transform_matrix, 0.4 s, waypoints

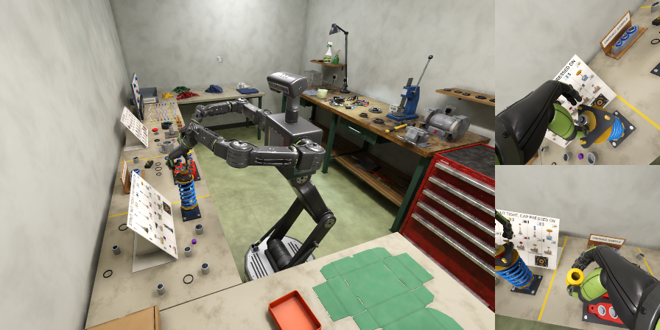R 495 -366 308, 9 49 -87, 98 -19 -1, 31, tips 15 22 124, 24 67 125, 7 68 126, -10 43 56, -22 42 51. L 567 -127 302, 0 1 -100, -96 26 0, 50, tips 13 -11 124, 24 -76 125, 6 -76 125, -10 -41 66, -21 -39 60. Base. Camera 607 951 929, -30 -80 -51, -94 35 0
right matrix: 0.167 0.982 0.088 0.495 0.851 -0.189 0.491 -0.366 0.498 -0.008 -0.867 0.308; gripper: 0.031; thumb: 0.015 0.022 0.124; index: 0.024 0.067 0.125; middle: 0.007 0.068 0.126; ring: -0.010 0.043 0.056; little: -0.022 0.042 0.051
left matrix: -0.264 -0.965 0.002 0.567 -0.965 0.264 0.009 -0.127 -0.009 0.000 -1.000 0.302; gripper: 0.050; thumb: 0.013 -0.011 0.124; index: 0.024 -0.076 0.125; middle: 0.006 -0.076 0.125; ring: -0.010 -0.041 0.066; little: -0.021 -0.039 0.060
base: 0.000 0.000 0.000

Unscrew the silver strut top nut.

right matrix: 0.176 0.980 0.091 0.496 0.848 -0.198 0.492 -0.366 0.500 -0.010 -0.866 0.308; gripper: 0.016; thumb: 0.017 0.043 0.119; index: 0.023 0.057 0.123; middle: 0.006 0.059 0.123; ring: -0.011 0.042 0.056; little: -0.021 0.041 0.052
left matrix: -0.261 -0.965 0.001 0.552 -0.965 0.261 0.008 -0.122 -0.008 0.001 -1.000 0.303; gripper: 0.044; thumb: 0.016 -0.017 0.124; little: -0.021 -0.039 0.058
